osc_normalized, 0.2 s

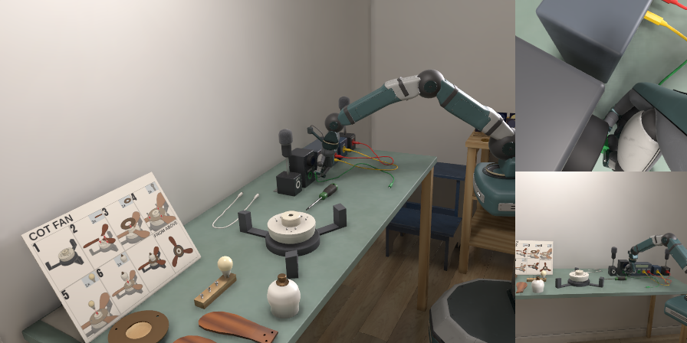R 736 9 33, 50 51 -70, -27 -68 -68, 0, tips 4 45 101, 22 37 99, 7 45 63. Base. Camera 463 1680 746, 27 -89 -37, -96 -25 -10

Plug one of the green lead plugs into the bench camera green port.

[-0.065, 0.022, 0.001, 0.001, -0.005, 0.006, 1.00, -0.009, -0.069, 0.051, -0.017, 0.070, 0.052, 0.000, -0.003, 0.009, 0.000, 0.000, 0.000]
